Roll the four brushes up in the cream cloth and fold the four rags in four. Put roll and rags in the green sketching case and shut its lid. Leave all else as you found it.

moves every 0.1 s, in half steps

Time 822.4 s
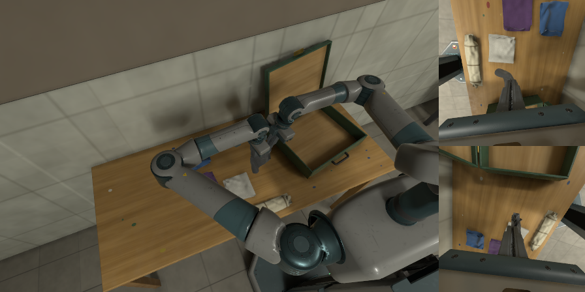C558 R555729396482598499550508414005e644668419 L538729386506599513449491586004e456661333

B503432499
B502434500
B502437500
B502441499
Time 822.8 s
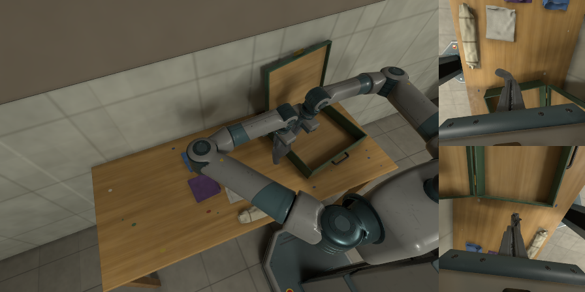C558 R581729407482598499550508414005e672668430 L564729397506599513449491586004e483661344

B502445499
B501449500
B501454500
B501459499
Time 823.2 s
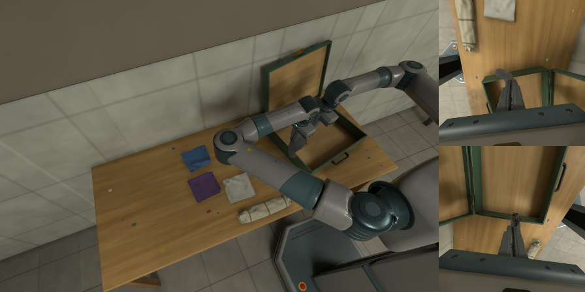C558 R602729415482598499550508414005e693668438 L584729405506599513449491586004e504661353

B502465499
B501471500
B501477500
B501483500
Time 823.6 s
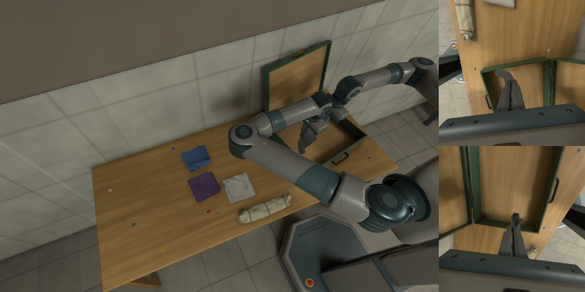C558 R613729419482598499550508414005e705668443 L596729409506599513449491586004e517661358

B500489500
R497498496
hold
hold
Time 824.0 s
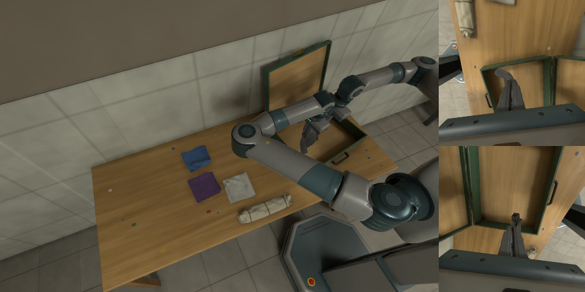C558 R614729420482598499550508414005e708668444 L597729410506599513449491586004e519661359

hold
hold
hold
hold
